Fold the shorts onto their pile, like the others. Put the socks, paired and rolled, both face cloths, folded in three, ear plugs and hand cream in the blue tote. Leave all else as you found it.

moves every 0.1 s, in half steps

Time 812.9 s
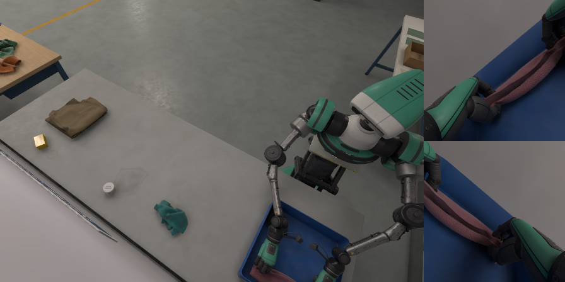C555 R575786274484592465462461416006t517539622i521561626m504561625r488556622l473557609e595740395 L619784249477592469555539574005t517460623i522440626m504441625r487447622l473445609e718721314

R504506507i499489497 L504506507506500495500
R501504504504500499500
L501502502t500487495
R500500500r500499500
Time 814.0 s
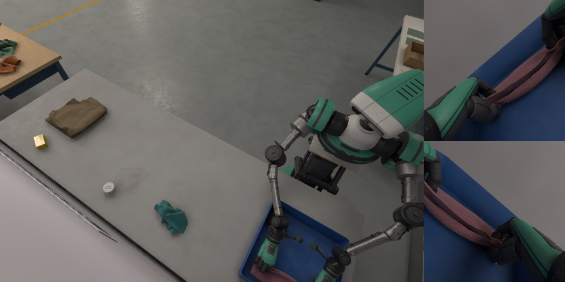C555 R575786274486594469461466414007t517539623i521560626m504560625r488556622l473557609e595738394 L620785250480594473555534576005t517461623i522440626m504441625r487447622l473445609e717720314

R501502502512500495500t499507498 L500502500509500492500t499499500i499504499m500501500r500495500l500496500
R500502500510500494500t499505499i499494498m500498500r500501500l499501500 L500502500511500491500t498506501i499499500m500497500r500492500l500493500
R500502500510500494500t499499500i499498499m501500500r500504500l499504500 L501504502509500492500i499500500m500499500r500494500
R501502502509500495500t498492501i500504500m500504501r500508499l500507500 L501504502508500494500t499509500i500495499m500494499r500491500l500492500
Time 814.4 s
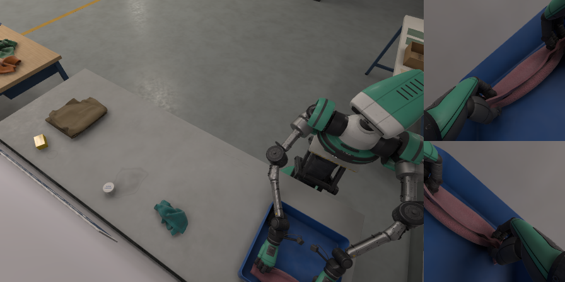C555 R575786275490597476460474412009t517537623i521561626m504561625r488557622l472559609e596736392 L620785250485597479557526578012t516466624i521439626m504439625r487440622l473438609e714717314

R503502503509500498500t498495501i500501500m500501500r500506500 L501502502509500495500t499504500i500499499m500498500r500498500l500498500
R503502503507500496500t499490501i500506500m500506501r500510500l500508500 L503502503509500495500t499507500i500494499m500493500r500494500l500494500
R501502504507500496500t499497500i500502500m500503500r500506500l500503500 L503502503506500495500t500502500i500496499m499495500r500497500l500497500
R501502504507500496500t500494500i500507499m500508500r500510499l500507500 L504502505506500495500t500506500i500492499m499490500r500493500l500492500
